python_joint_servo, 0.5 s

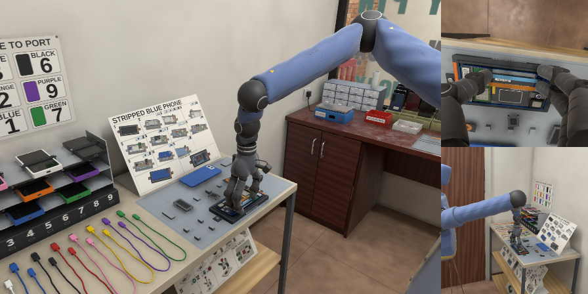R joints 114 24 -116 113 -67 14 76, 688 -56 41, -1 0 -100, -17 98 0, 71, tips 0 -47 176, 15 45 177, -15 47 178. Torso joints 570. Base. Camera 84 557 636, 69 -58 -42, -65 -76 -1
arm.servo_j([1.983, 0.427, -2.030, 1.965, -1.174, 0.242, 1.324])
arm.gripper.move(0.071)
arm.move_thumb(0.000, -0.047, 0.176)
arm.move_index(0.015, 0.045, 0.177)
arm.move_middle(-0.015, 0.047, 0.178)
torso.move(0.570)
base.move(0.000, 0.000, 0.000)

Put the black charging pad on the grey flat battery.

arm.servo_j([1.991, 0.428, -2.025, 1.965, -1.181, 0.251, 1.323])
arm.gripper.move(0.077)
arm.move_thumb(0.000, -0.051, 0.176)
arm.move_index(0.015, 0.049, 0.178)
arm.move_middle(-0.015, 0.049, 0.178)
